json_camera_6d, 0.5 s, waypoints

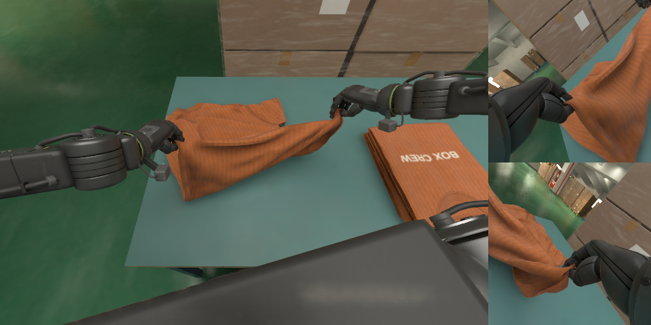R 239 -121 546, -21 37 91, -55 -81 21, 0, tips 7 44 100, 19 44 105, 2 50 107, -10 40 103, -23 42 92. L -155 -35 491, 13 32 94, -20 94 -29, 0, tips 13 -44 100, 18 -52 106, 2 -44 104, -11 -42 103, -23 -43 92. Base. Head -15 58. Camera 593, 0 -53 -85
{"right": {"position": [0.239, -0.121, 0.546], "rotation": [-0.812, 0.452, -0.370, -0.546, -0.812, 0.206], "gripper": 0.000, "thumb": [0.007, 0.044, 0.100], "index": [0.019, 0.044, 0.105], "middle": [0.002, 0.050, 0.107], "ring": [-0.010, 0.040, 0.103], "little": [-0.023, 0.042, 0.092]}, "left": {"position": [-0.155, -0.035, 0.491], "rotation": [0.972, 0.149, -0.183, -0.198, 0.935, -0.293], "gripper": 0.000, "thumb": [0.013, -0.044, 0.100], "index": [0.018, -0.052, 0.106], "middle": [0.002, -0.044, 0.104], "ring": [-0.011, -0.042, 0.103], "little": [-0.023, -0.043, 0.092]}, "base": [0.000, 0.000, 0.000], "head": [-0.261, 1.011]}

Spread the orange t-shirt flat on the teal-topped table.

{"right": {"position": [0.220, -0.195, 0.482], "rotation": [-0.784, 0.465, -0.412, -0.518, -0.855, 0.020], "gripper": 0.000, "thumb": [0.017, 0.068, 0.084], "index": [0.016, 0.026, 0.095], "middle": [0.004, 0.036, 0.099], "ring": [-0.010, 0.040, 0.103], "little": [-0.023, 0.042, 0.092]}, "left": {"position": [-0.172, -0.095, 0.429], "rotation": [0.968, 0.132, -0.212, -0.156, 0.983, -0.097], "gripper": 0.000, "thumb": [0.017, -0.066, 0.085], "index": [0.016, -0.028, 0.096], "middle": [0.004, -0.037, 0.100], "ring": [-0.011, -0.042, 0.103], "little": [-0.023, -0.043, 0.092]}, "base": [0.000, 0.000, 0.000], "head": [-0.260, 1.010]}
